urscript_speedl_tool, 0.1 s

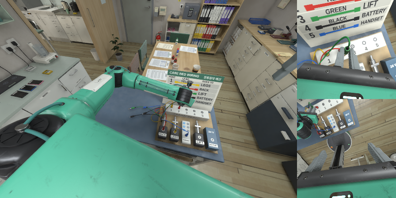R 380 158 173, 0 100 0, 91 0 -41, 110. L 249 553 409, 36 82 45, 78 0 -63, 13. Base. Head 24 52. Camera 746, 0 79 61, 100 0 0

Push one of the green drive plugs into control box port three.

speedl(in_tool([-0.001, 0.003, 0.000, 0.00, 0.00, 0.00]), a=5) # right
rq_move(0) # right
speedl(in_tool([-0.008, 0.112, 0.146, 0.22, 0.44, -0.22]), a=5) # left
rq_move(255) # left
set_base([0.000, 0.000, 0.00])
set_head([0.00, 0.00])
